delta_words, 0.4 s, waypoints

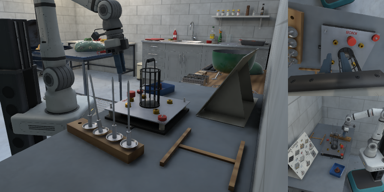R -88 168 837, 17 98 -4, 29 -1 96, 22. Base. Camera 356, 0 31 95, 100 -1 0

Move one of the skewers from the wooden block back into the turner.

R left 66 up 59 near 125 tipaway 2 tipleft 7
